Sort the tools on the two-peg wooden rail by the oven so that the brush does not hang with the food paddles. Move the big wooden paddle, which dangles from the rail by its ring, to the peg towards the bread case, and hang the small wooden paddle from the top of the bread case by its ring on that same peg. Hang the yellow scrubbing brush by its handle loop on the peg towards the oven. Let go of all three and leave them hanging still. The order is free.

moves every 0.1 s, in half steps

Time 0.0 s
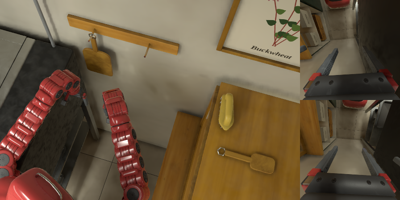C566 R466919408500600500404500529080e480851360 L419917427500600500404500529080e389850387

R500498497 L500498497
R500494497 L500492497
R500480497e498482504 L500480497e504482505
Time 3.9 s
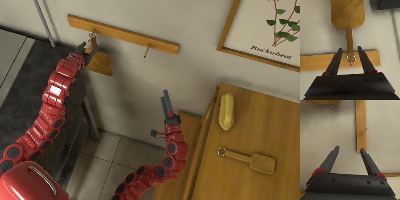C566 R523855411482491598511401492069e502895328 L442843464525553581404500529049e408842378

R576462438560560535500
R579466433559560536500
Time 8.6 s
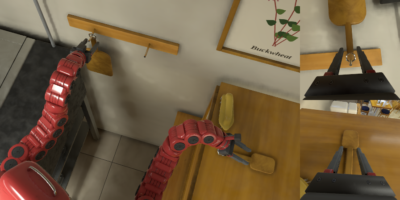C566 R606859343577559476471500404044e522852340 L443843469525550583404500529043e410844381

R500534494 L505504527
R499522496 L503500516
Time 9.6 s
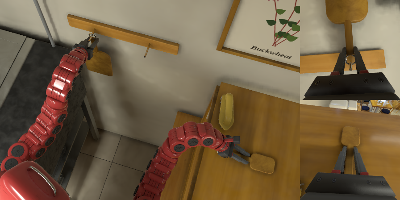C566 R607864342578559476471500404023e521856340 L444844473525550583404500529024e409843384

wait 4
L497494497
hold
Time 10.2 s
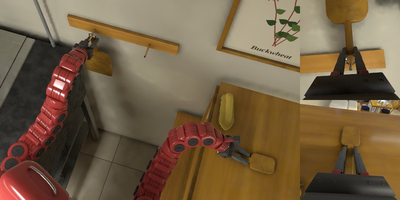C566 R607864342577559476471500404023e521856340 L444844473525550583404500529024e408843384

hold
L498496494503500500500
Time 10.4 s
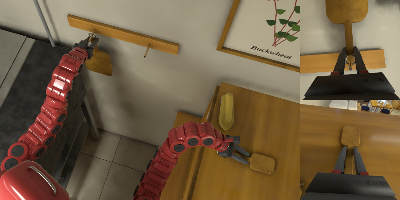C566 R607864342578559476471500404023e521856340 L444844473525550583404500529024e408843384

hold
hold
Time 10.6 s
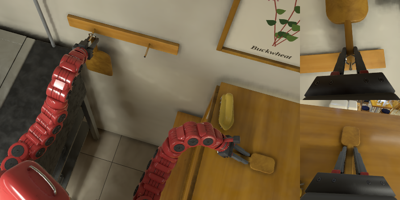C566 R607864342577559476471500404023e521856340 L444844473525550583404500529024e409843383

L497496497
L496494495
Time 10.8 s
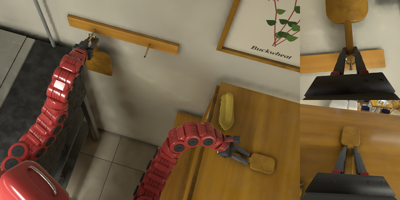C566 R607864342578559476471500404023e521856340 L444844473525550583404500529024e409843383

L493488483497500500500
L488480468494500500500
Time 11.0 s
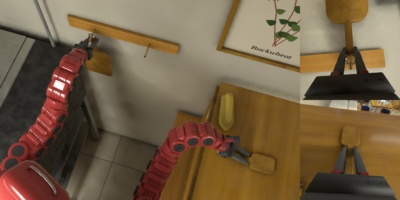C566 R607864342578559476471500404023e521856340 L444844472525550583404500529024e409843383

L483476451491500502500
L480474438490500504500
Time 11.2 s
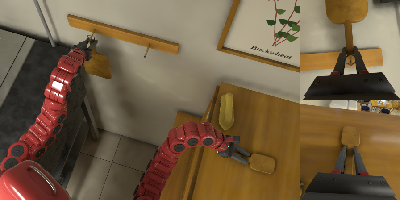C566 R607864342577559476471500404023e521856340 L443842468525553581404500529024e409841382

L478476426487500503500
L487478418487500503500
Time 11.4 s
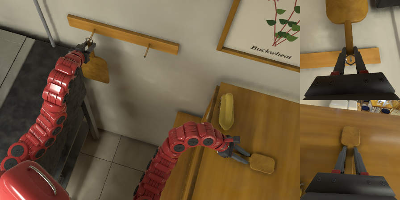C566 R607864342577559476471500404023e521856340 L442841464525555580404500529024e409839380

L523484424
L567490433498498501500
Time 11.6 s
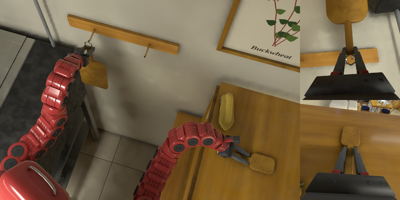C566 R606864342577559476471500404023e521856340 L441839458524559577404500529024e410838378

L607494443504500499500e589504456
L628496449506500498500
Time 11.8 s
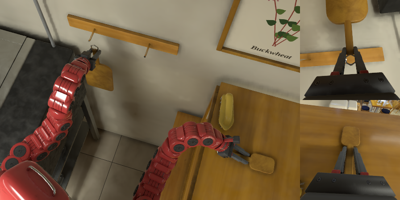C566 R606864342577559476471500404023e521856340 L451839453524557578404500529024e416838374

L637498449506500498500
L638496451506500498500
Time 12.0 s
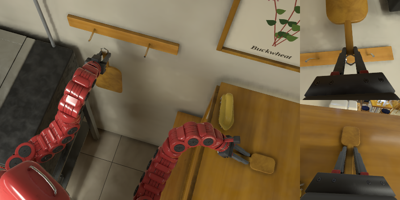C566 R607864342578559476471500404023e521856340 L461839450524556579404500529024e424838371

L637498449506500498500
L635496451507500496500
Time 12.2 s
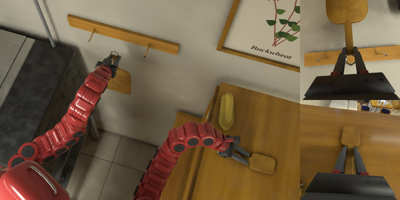C566 R607864342578559476471500404023e521856340 L469839447524555580404500528024e430838368

L629496456
L623498461506502498500
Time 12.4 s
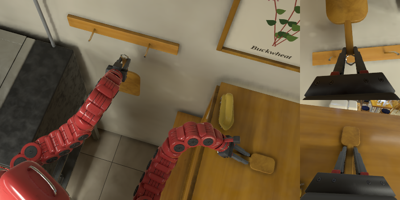C566 R607864342578558476471500404023e521856340 L482839443524553582404499528024e436837365

L605494471505502496500
L592498480505502496500
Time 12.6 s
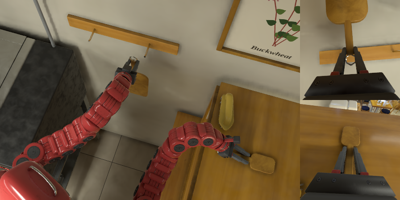C566 R607864342578558476471500404023e521856340 L491839442524551583404500529024e441835363

L567496489
L549496495
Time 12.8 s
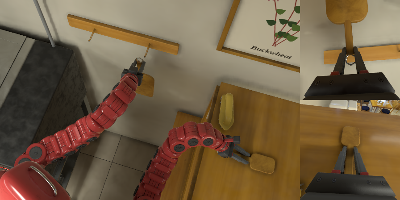C566 R607864342578558476471500404023e521856340 L496840441524550583404500528024e444834362

L529494496
hold
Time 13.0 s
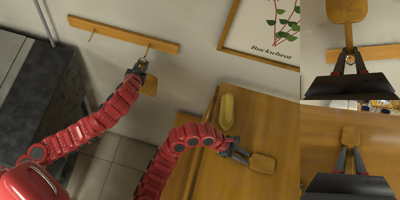C566 R607864342578558476471500404023e521856340 L500839441525550583404500529024e446832362

L502498499
L496496498502500499500
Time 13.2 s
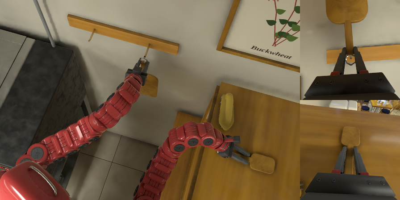C566 R607864342578558476471500404023e521856340 L500839441525550583404500529024e447832362

hold
hold
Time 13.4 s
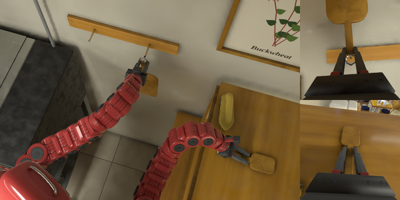C566 R607864342578558476471500404023e521856340 L500839441525550583404501529024e447832362

hold
L499500511
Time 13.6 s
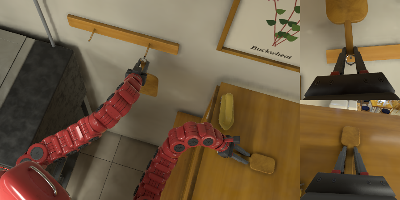C566 R607864342578559476471500404023e521856340 L500839441525550583404501529024e447832362

L504502526501500502500e512498516
Re503500500 L506508537e517498522
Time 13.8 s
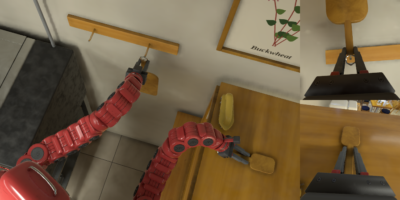C566 R607864342578559476471500404023e521856340 L500840443525550583404500529024e447832363

L509510540e518498521
R497496497 L511508543e518494521
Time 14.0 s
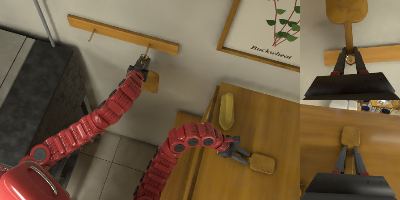C566 R607864342578558476471500404023e521856340 L501841447525549583404500529024e448832364

L510508545e518486521
L511506546e521474518
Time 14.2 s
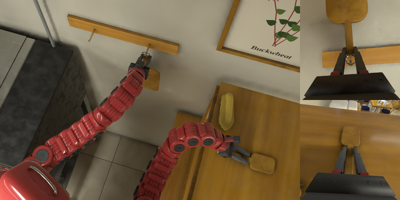C566 R607864342578559476471500404023e521856340 L502842451525549583404499529024e450832366

L510504545e519468515
L508504533e516474510
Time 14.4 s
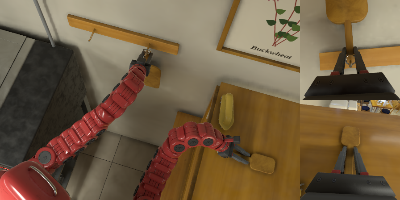C566 R607864342578559476471500404023e521856340 L503843454525549584404499529024e452830367

L503510519e511486506
L500508506e510496502
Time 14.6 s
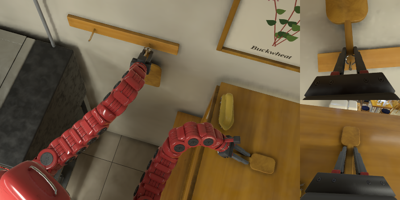C566 R607864342578559476471500404023e521856340 L504844456525549583404500529024e453829368

hold
R496496498
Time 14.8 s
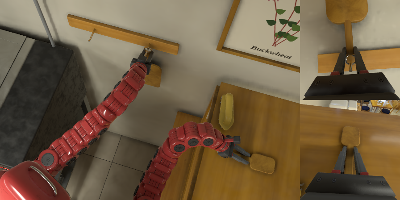C566 R607864342578559476471500404023e521856340 L504844456525549583404500529024e453830368

hold
hold
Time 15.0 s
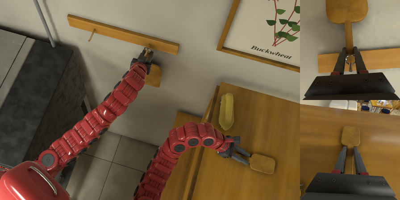C566 R607864342577559476471500404023e521856340 L504844456525549583404500529024e453830367

hold
L496500498500500500521
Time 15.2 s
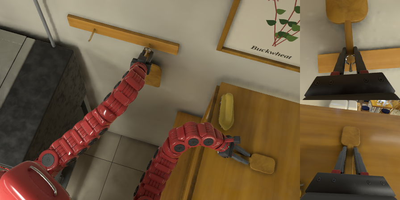C566 R607864342577559476471500404023e521856340 L504844456525549583404500529024e453830367

hold
hold
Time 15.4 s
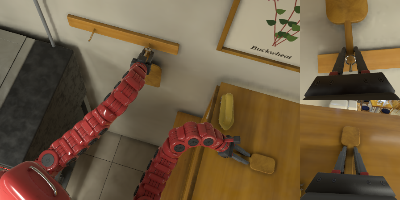C566 R607864342577559476471500404023e521856340 L504845456525550583404500529035e453830367

L496498498
hold
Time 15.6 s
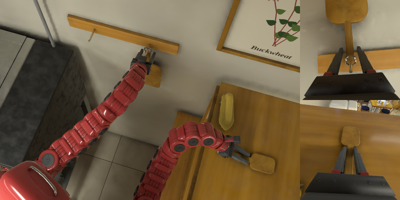C566 R607864342577559476471500404023e521856340 L504845456525550583404500529045e453830367

hold
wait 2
R496476501 L490496477
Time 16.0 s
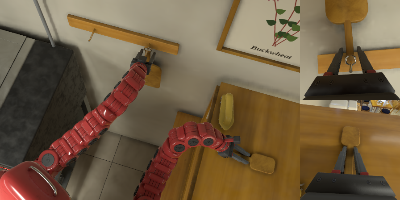C566 R607864342577559476471500404023e521856340 L504845456525550583404500529045e453830367

R497454508506498500500 L483498456
R499434538517494498500 L471500424500502500500
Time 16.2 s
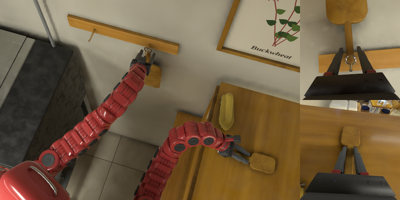C566 R607862343577559476471500404023e522854340 L504844454525550583404500529045e453833367

R501426571534488497500 L456504411498502501504
R500424606550482496500 L421508434493508501500
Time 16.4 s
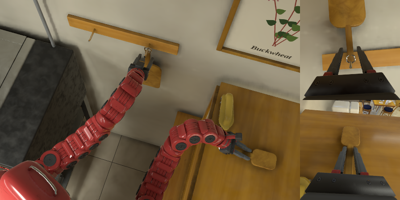C566 R607857347578560481472506404023e523849339 L502844448526549583405500530045e454840363

R496416632562478498500 L385512476484514503508
R485414646569476506500 L355514523480520504500
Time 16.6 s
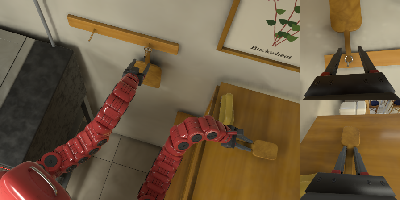C566 R608852355579561494477520405023e525844339 L495845443528551581406500533053e451845362

R469406655572476512500 L344510549477524504504
R449404654572478519500 L337510560477526507500
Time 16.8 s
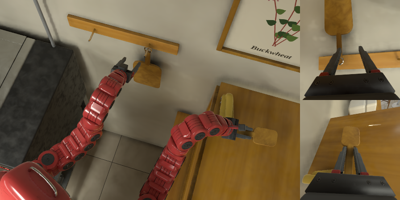C566 R607845367577563509482536408023e527837338 L484847447532556576408501538057e442845368

R431404649572480525500 L336506559478526506504
R410410643570484529500 L335506554478528506500
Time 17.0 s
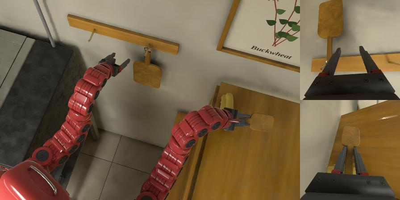C566 R603839379573564525484551415023e529830337 L472847452536560571410502544061e431844376

R393414636569488533500 L331506550480526504503
R377428632564494540500 L327506548481526506500
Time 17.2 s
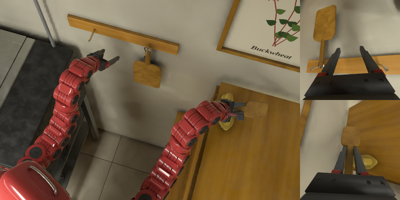C566 R596832389566564538482564425023e529825337 L460848456540564565413503550064e417842384

R361444627560500544500 L323506544484524506504
R349466619552506550500 L322504539488522505500
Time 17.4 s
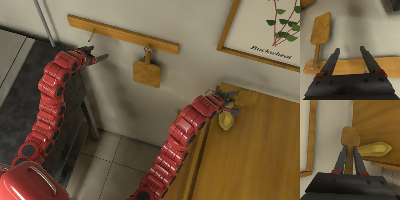C566 R586828399559564549475573436023e527821339 L448849460543568560417504555068e404839390

R341488610546510555500 L322506534490520504504
R338510600539516559500 L321510527493518504500
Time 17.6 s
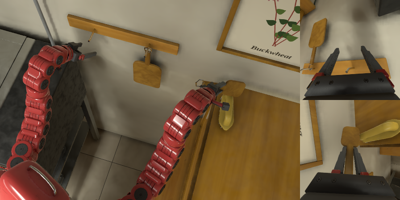C566 R578826406553564555467576444023e523819342 L438849462544570557419504558072e391837393

R338526592534520563500 L323508523497516503503e327464509
R340540585527526564500 L323508517500516503500
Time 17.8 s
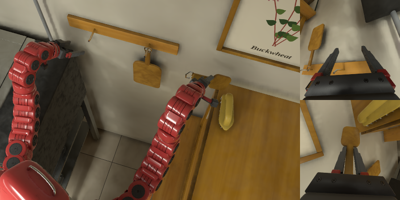C566 R563828416544566561449574456023e518820346 L421850465546571552422504563075e378835395

R346550576523532565500 L323512514503514503503
R351556570516536563500 L329514509503512503500
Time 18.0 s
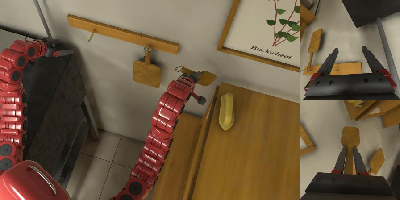C566 R554830421538568562438569463023e513821351 L412851466547572551424504565078e366833394

R358562563513540563500 L346510507504510502500
R362566555509544562500 L369506506506508500500
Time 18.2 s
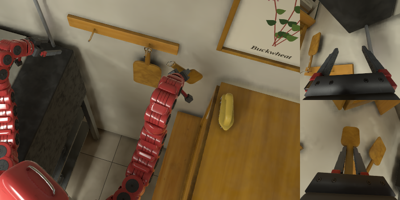C566 R540836427531572562421556475023e507823355 L396853468549572550427503568078e356832394

R364568548509546559500 L392506504506508500500
R366570541508550557500 L415504503
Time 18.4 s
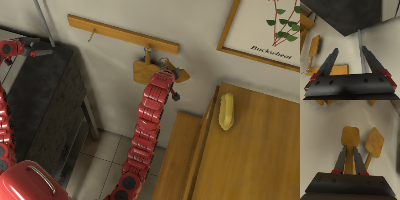C566 R529841432526576560411542486023e501825359 L386853468550571550428502570078e349832393

R367568534508550554500 L438502499504504502500
R379564526507548550500e435536523 L460502497e477496499
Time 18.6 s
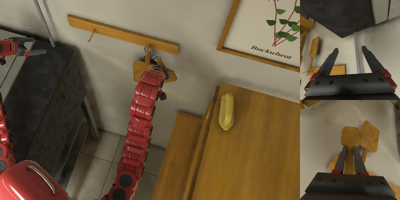C566 R519847435523578558404529499023e495829362 L381854469551570550429501571078e346831392

R391556518507544544500e445532513 Le487490498
R411548511506538537500
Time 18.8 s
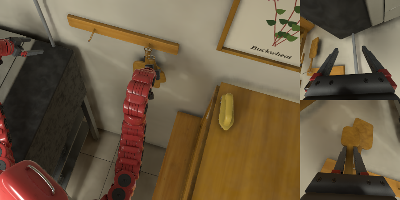C566 R510852437521580557402517511023e490831364 L378854469551570550429500571078e344831392

R427542505506532532500e463528506 Le500492500
R445530503504524523500e471518504
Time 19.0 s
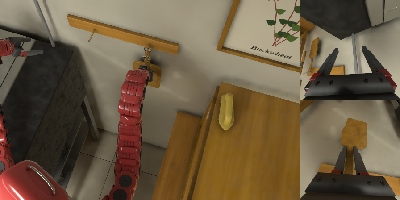C566 R504855438518580556402508521023e486834364 L378854469550571550429500571078e343831391

R462520502503518516500 L500496497
R476510500e493502498 Le503492503
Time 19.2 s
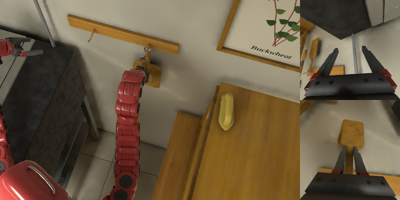C566 R500858438518581556404503526023e484835364 L378854469550571550429500571078e344831391

R487504498501506507500e503496497 L502496496
Re505494496
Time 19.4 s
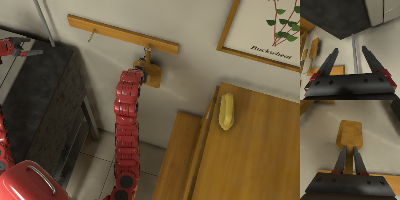C566 R499858439518581556404501528023e483835364 L378854469550571550429500571078e343831391

hold
hold
